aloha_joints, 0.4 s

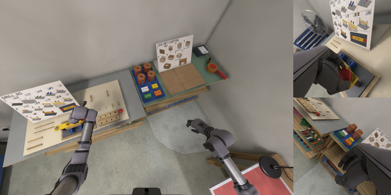R joints -34 41 129 41 -52 -13, 310 -320 188, 0 0 -100, 82 57 0, 22, tips 15 29 124, 22 66 126, 5 65 125, -11 40 66, -27 38 60. L joints 0 21 90 -16 -92 92, 391 511 154, 0 0 -100, 5 -100 0, 31, tips 15 -22 124, 22 -68 125, 5 -67 125, -11 -40 61, -27 -38 56. Torso joints 638. Base. Head 0 66. Camera 220 0 928, 41 0 -91, 0 -100 0
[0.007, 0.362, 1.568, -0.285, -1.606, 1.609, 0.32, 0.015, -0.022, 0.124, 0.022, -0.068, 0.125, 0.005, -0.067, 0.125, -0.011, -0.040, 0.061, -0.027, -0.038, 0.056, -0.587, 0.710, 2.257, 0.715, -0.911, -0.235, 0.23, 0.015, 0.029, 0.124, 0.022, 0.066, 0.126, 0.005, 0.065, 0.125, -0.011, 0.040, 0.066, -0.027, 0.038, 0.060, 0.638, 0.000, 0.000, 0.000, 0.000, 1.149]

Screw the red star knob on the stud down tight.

[-0.285, 0.602, 1.771, 0.037, -1.055, 1.009, 0.17, 0.015, -0.034, 0.122, 0.021, -0.061, 0.124, 0.005, -0.063, 0.123, -0.011, -0.041, 0.058, -0.027, -0.038, 0.053, -0.587, 0.707, 2.257, 0.713, -0.913, -0.237, 0.22, 0.015, 0.029, 0.124, 0.023, 0.067, 0.125, 0.005, 0.065, 0.125, -0.011, 0.040, 0.066, -0.027, 0.037, 0.059, 0.638, 0.000, 0.000, 0.000, 0.000, 1.149]
